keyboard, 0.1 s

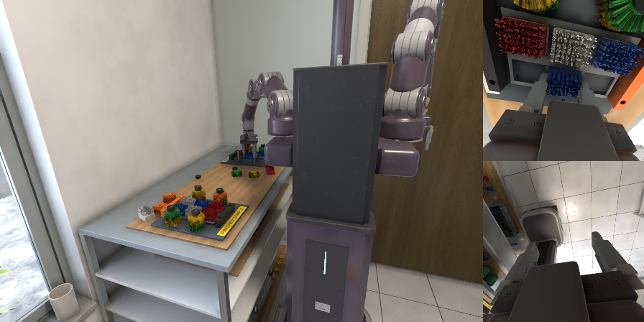R 675 303 1003, 0 100 0, 93 0 -38, 94. L 24 445 1455, 0 100 0, 93 0 -37, 52. Base. Camera 494, -2 31 95, 100 5 0

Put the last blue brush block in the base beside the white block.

L> z15
